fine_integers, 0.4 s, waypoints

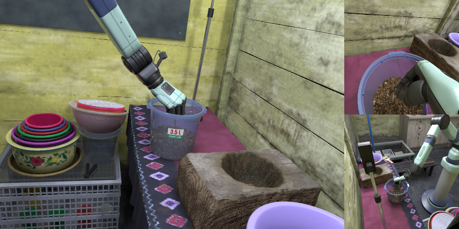R 702 124 132, 28 31 -91, 73 -68 0, 0, tips 15 39 123, 17 52 125, 6 44 71, -10 41 63, -22 39 57. Camera 451 -744 493, 24 90 -37, 97 -21 12
70191,12365,13153,-26668,-11660,-5842,0,1526,3862,12344,1656,5194,12528,637,4366,7057,-977,4094,6265,-2165,3926,5671

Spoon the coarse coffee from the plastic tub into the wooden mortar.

69476,11657,13109,-26935,-11770,-5282,0,1524,4103,12456,1655,5043,12462,637,4366,7457,-977,3994,6565,-2065,3925,5971
